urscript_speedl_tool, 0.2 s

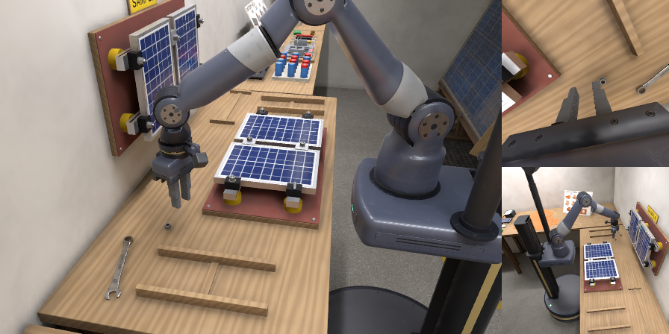R -156 533 739, 0 100 0, -48 0 -88, 25. Base. Camera 604, 0 52 86, 100 -1 0

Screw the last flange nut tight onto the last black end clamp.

speedl(in_tool([-0.058, 0.087, 0.036, 0.01, 0.02, -1.63]), a=5)
rq_move(197)
set_base([0.000, 0.000, 0.00])
